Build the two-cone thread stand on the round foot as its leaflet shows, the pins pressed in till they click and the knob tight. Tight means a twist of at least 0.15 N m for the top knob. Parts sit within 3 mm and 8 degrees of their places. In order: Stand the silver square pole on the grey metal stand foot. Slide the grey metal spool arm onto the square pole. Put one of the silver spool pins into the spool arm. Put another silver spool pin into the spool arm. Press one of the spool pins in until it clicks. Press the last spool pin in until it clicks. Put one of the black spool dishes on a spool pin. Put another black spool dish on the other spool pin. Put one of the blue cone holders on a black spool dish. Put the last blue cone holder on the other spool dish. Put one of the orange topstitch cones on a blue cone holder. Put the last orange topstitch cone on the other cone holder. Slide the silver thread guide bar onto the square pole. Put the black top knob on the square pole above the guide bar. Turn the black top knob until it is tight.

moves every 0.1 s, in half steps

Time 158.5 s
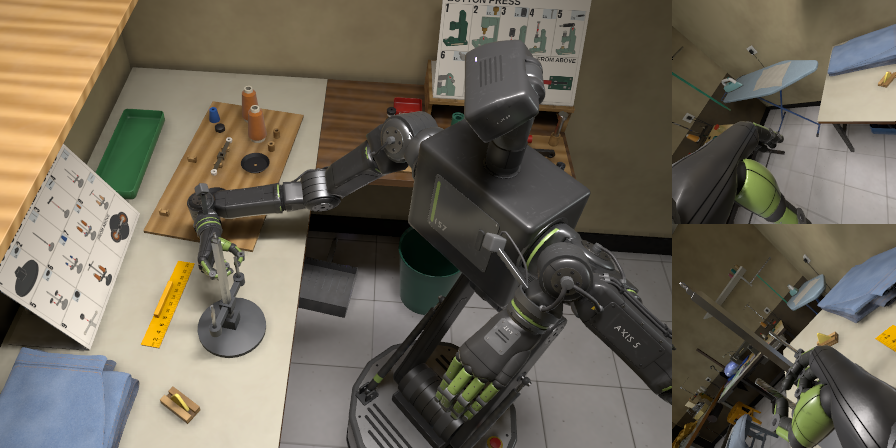C549 R454793468584505446446500416006t518532607i519562607m506544571r490540562l479539557e500785523 L560718363500600501579499561096t515512623i521394624m504394625r487393622l472396602e638705343

Rt500498499i499503500
Rr500500502l500500501
Rm500500501
hold
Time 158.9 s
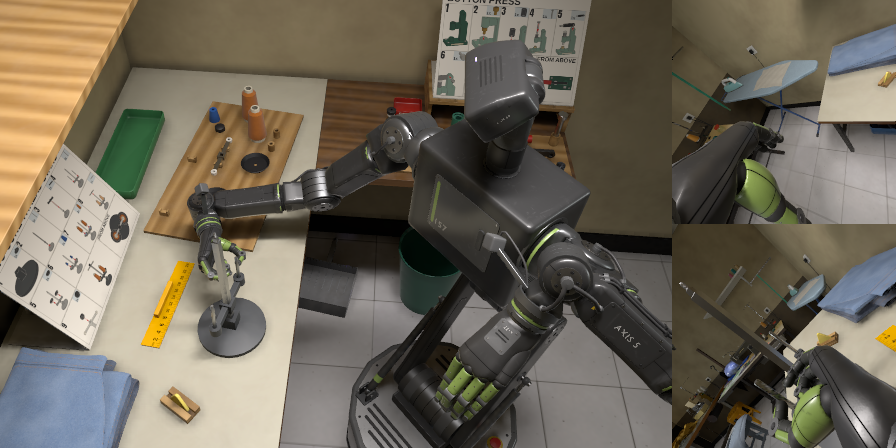C549 R454793468584505446446500416009t518530606i518565608m506544574r490540566l478539559e500785523 L560718363500600501579499561096t515512623i521394624m504394625r487393622l472396602e638705343

hold
R504500500498500499500
R507502499497500497500
R508502497497500497500
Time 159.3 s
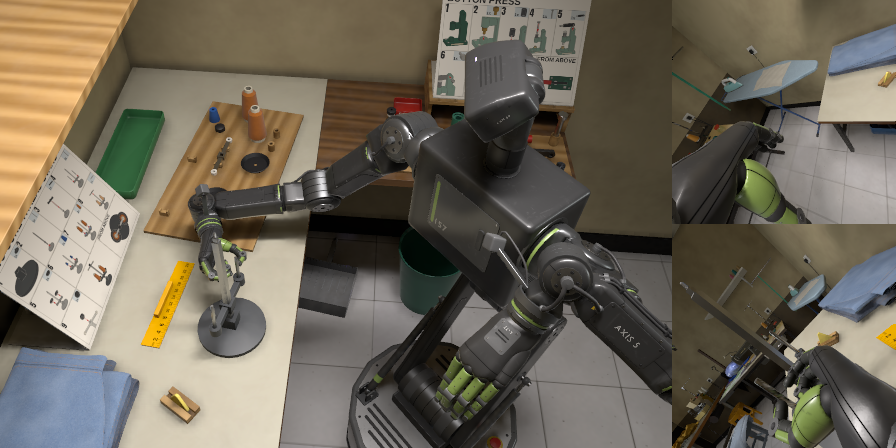C549 R454793468584504446446500416009t518530606i518565608m506544574r490540566l478539559e501785523 L560718363500600501579499561096t515512623i521394624m504394625r487393622l472396602e638705343

R508502497497500497500
hold
hold
Rt500505500i501495500
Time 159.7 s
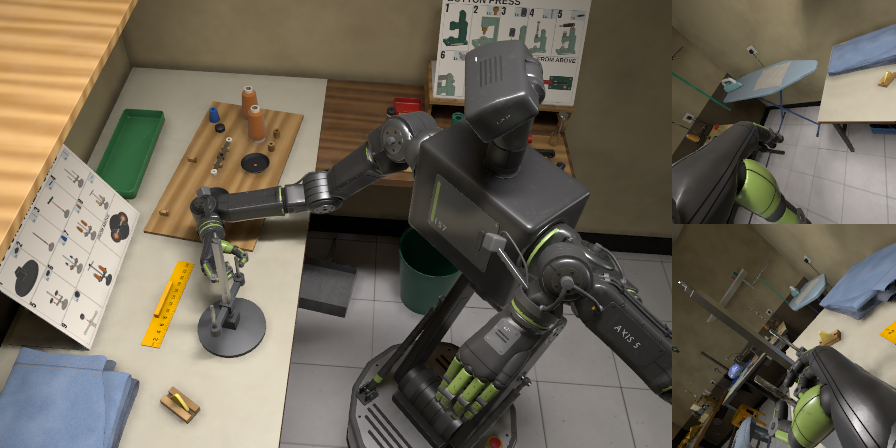C549 R455794467584502446446500416009t518530606i518565608m506544574r490540566l478539559e501786522 L560718363500600501579499561096t515512623i521394624m504394625r487393622l472396602e638705343

hold
Ri500495500
Ri500495500
Ri500495500
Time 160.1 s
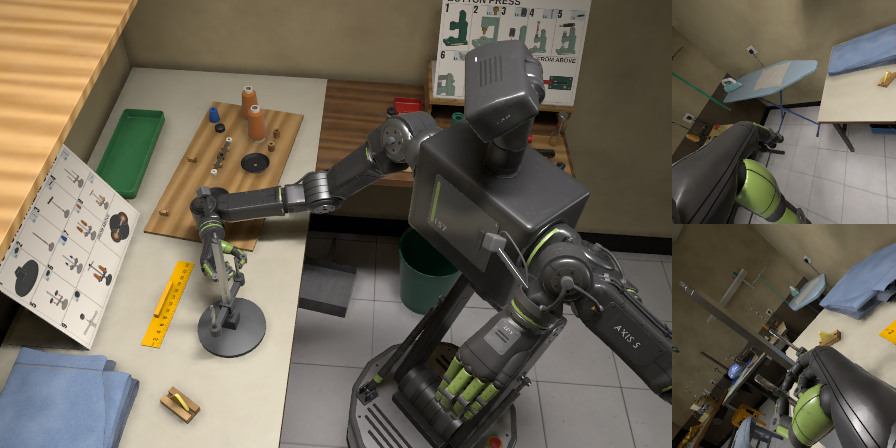C549 R455794467584502446446500416001t518535606i518559608m506544574r490540566l478539559e501786522 L560718363500600501579499561096t515512623i521394624m504394625r487393622l472396602e638705343

Rt500501500i501495500
Rt500502500i501495500
Rt500503500i501495499
Rt500501499i500499498r500500499
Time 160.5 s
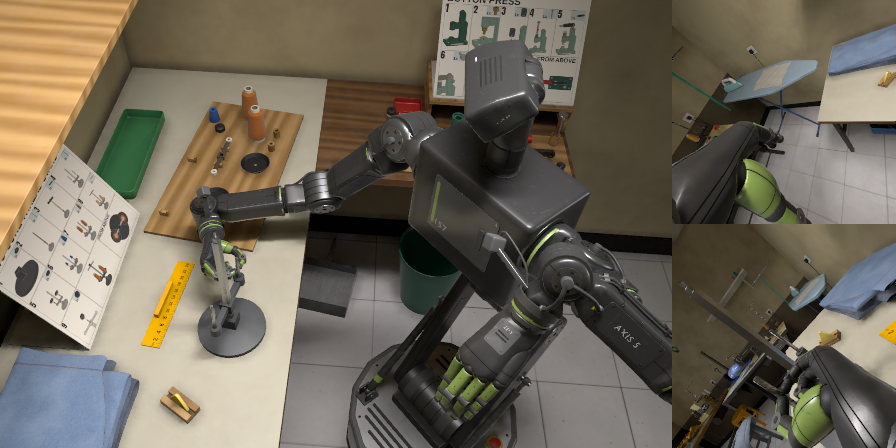C549 R455794467584502446446500416000t518535607i519554609m506544574r490540566l478539559e501786522 L560718363500600501579499561096t515512623i521394624m504394625r487393622l472396602e638705343

Rt500503497i500497497m500500497r500500497l501500498
hold
Rt501505498i501496498m500500497r500500497l501500497
Rt501504499m500500497r500500497
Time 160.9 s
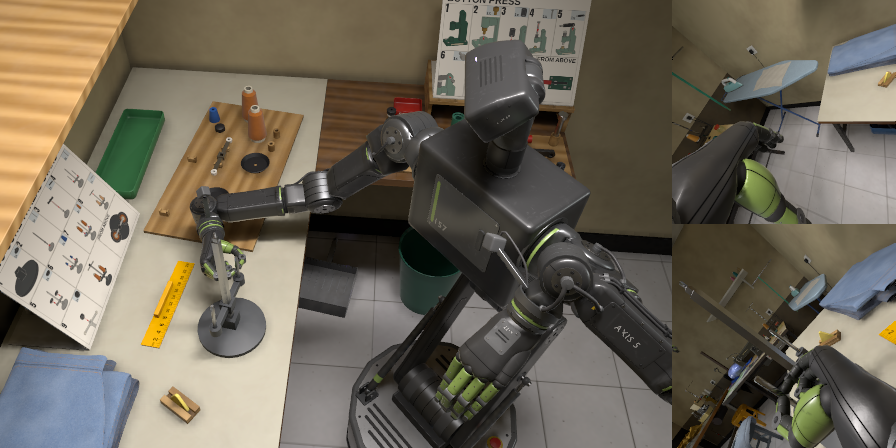C549 R455794467584502446446500416000t517536605i519554607m506544572r490540564l479539558e501786522 L560718363500600501579499561096t515512623i521394624m504394625r487393622l472396602e638705343

Rm500500497r500500497l501500498
Rm500500497r500500497l500500498
Ri500495498m500500497r500500497l500500498
hold
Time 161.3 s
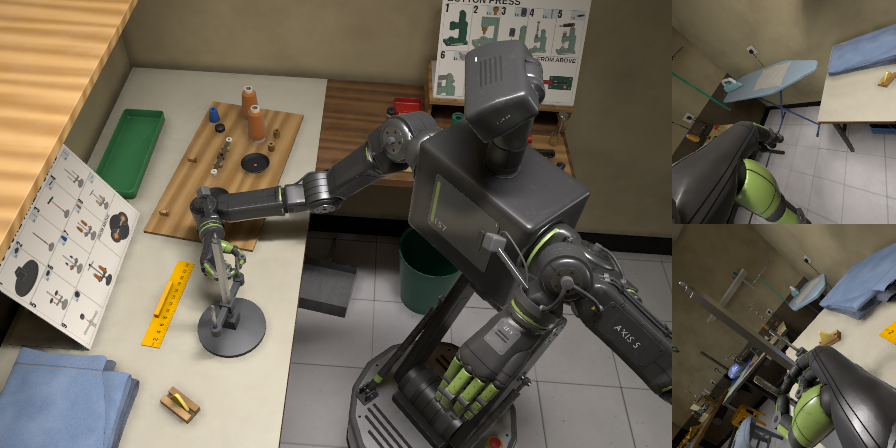C549 R455794467584502446446500416000t518536606i519554608m506544568r490540560l479540555e501786522 L560718363500600501579499561096t515512623i521394624m504394625r487393622l472396602e638705343

Ri501495498m500500497r500501498l500501498
hold
hold
R502490501m500501498r500501499l500501499
